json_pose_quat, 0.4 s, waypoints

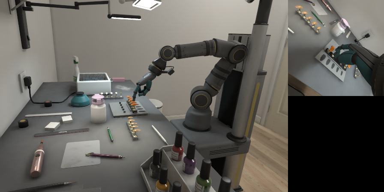R 368 29 816, -5 0 -100, 100 0 -5, 0, tips 27 66 79, 25 92 102, 5 34 54. Base. Camera 611 813 1093, -28 -91 -31, -96 28 4
{"arm": {"position": [0.368, 0.029, 0.816], "rotation": [0.019, -0.706, -0.708, 0.020], "gripper": 0.000, "thumb": [0.027, 0.066, 0.079], "index": [0.025, 0.092, 0.102], "middle": [0.005, 0.034, 0.054]}, "base": [0.000, 0.000, 0.000]}

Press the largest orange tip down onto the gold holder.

{"arm": {"position": [0.368, 0.042, 0.810], "thumb": [0.028, 0.066, 0.079], "index": [0.024, 0.092, 0.102]}}
